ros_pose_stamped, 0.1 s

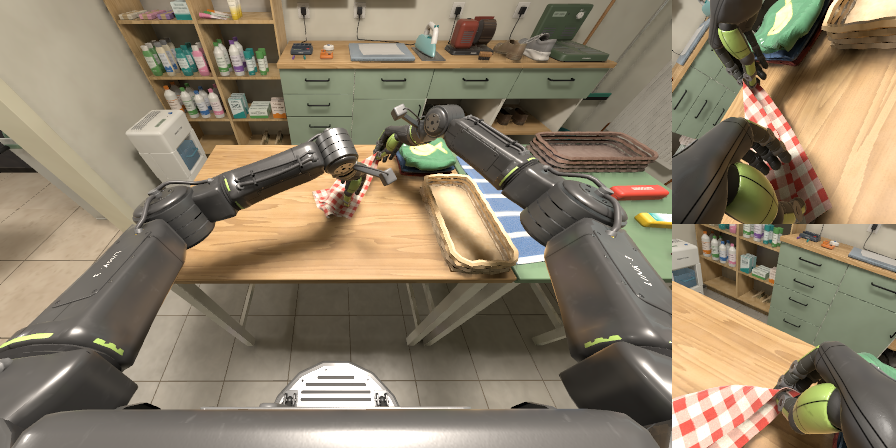R 701 -133 80, 1 42 -91, 99 14 7, 0, tips 15 53 120, 21 59 126, 4 55 125, -12 51 122, -27 52 109. L 554 -45 58, 3 9 -100, -89 45 1, 40, tips 15 -20 124, 21 -74 125, 4 -75 125, -12 -75 122, -28 -77 109. Base. Head 0 50. Camera 101 -1 481, 64 0 -77, 0 -100 0
right_pose: {position: {x: 0.7006, y: -0.1325, z: 0.0804}, orientation: {x: -0.635, y: -0.742, z: -0.166, w: 0.136}}
right_gripper: {position: 0.0000}
right_thumb: {thumb_x: 0.0150, thumb_y: 0.0529, thumb_z: 0.1196}
right_index: {index_x: 0.0209, index_y: 0.0591, index_z: 0.1260}
right_middle: {middle_x: 0.0036, middle_y: 0.0551, middle_z: 0.1248}
right_ring: {ring_x: -0.0123, ring_y: 0.0505, ring_z: 0.1218}
right_little: {little_x: -0.0275, little_y: 0.0524, little_z: 0.1090}
left_pose: {position: {x: 0.5537, y: -0.0450, z: 0.0578}, orientation: {x: -0.524, y: 0.851, z: 0.029, w: 0.038}}
left_gripper: {position: 0.0398}
left_thumb: {thumb_x: 0.0152, thumb_y: -0.0196, thumb_z: 0.1244}
left_index: {index_x: 0.0207, index_y: -0.0743, index_z: 0.1254}
left_middle: {middle_x: 0.0039, middle_y: -0.0745, middle_z: 0.1251}
left_ring: {ring_x: -0.0125, ring_y: -0.0751, ring_z: 0.1218}
left_little: {little_x: -0.0280, little_y: -0.0768, little_z: 0.1093}
base: {forward: 0.0000, left: 0.0000, turn_left: 0.000}
head: {pan: -0.001, tilt: 0.872}

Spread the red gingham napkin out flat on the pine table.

right_pose: {position: {x: 0.7006, y: -0.1327, z: 0.0802}, orientation: {x: -0.635, y: -0.742, z: -0.166, w: 0.136}}
right_thumb: {thumb_x: 0.0191, thumb_y: 0.0717, thumb_z: 0.1084}
right_index: {index_x: 0.0197, index_y: 0.0381, index_z: 0.1170}
right_middle: {middle_x: 0.0046, middle_y: 0.0476, middle_z: 0.1211}
right_little: {little_x: -0.0274, little_y: 0.0523, little_z: 0.1090}
left_pose: {position: {x: 0.5524, y: -0.0443, z: 0.0541}, orientation: {x: -0.523, y: 0.850, z: 0.039, w: 0.048}}
left_thumb: {thumb_x: 0.0151, thumb_y: -0.0197, thumb_z: 0.1243}
left_middle: {middle_x: 0.0038, middle_y: -0.0745, middle_z: 0.1252}
left_ring: {ring_x: -0.0125, ring_y: -0.0736, ring_z: 0.1218}
left_little: {little_x: -0.0280, little_y: -0.0752, little_z: 0.1093}
base: {forward: -0.0001, left: 0.0002, turn_left: 0.000}
